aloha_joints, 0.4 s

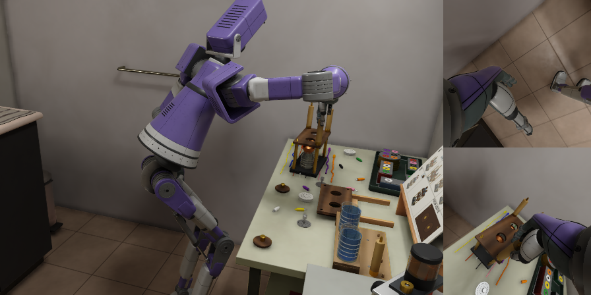R joints 148 63 -119 113 111 -47 -17, 481 -174 1013, 0 -1 -100, 51 86 0, 17, tips 14 30 124, 25 62 126, 6 62 125, -10 43 56. L joints -4 24 13 63 44 -59 19, 17 365 485, -53 -61 -59, -30 -52 80, 96, tips 15 12 123, 21 -106 124, 4 -106 125, -13 -107 122. Torso joints 408. Base. Camera -553 -1482 1512, 38 85 -37, 92 -39 5
[-0.076, 0.414, 0.229, 1.096, 0.760, -1.024, 0.338, 1.00, 0.015, 0.012, 0.123, 0.021, -0.106, 0.124, 0.004, -0.106, 0.125, -0.013, -0.107, 0.122, 2.581, 1.093, -2.084, 1.978, 1.940, -0.818, -0.298, 0.18, 0.014, 0.030, 0.124, 0.025, 0.062, 0.126, 0.006, 0.062, 0.125, -0.010, 0.043, 0.056, 0.408, 0.000, 0.000, 0.000]

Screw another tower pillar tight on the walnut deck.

[-0.076, 0.415, 0.229, 1.098, 0.761, -1.025, 0.339, 1.00, 0.015, 0.012, 0.123, 0.021, -0.106, 0.124, 0.004, -0.106, 0.125, -0.013, -0.107, 0.122, 2.528, 1.101, -1.974, 2.213, 1.263, -1.001, 0.878, 0.02, 0.018, 0.048, 0.119, 0.022, 0.052, 0.123, 0.006, 0.057, 0.123, -0.010, 0.042, 0.056, 0.407, 0.000, 0.000, 0.000]
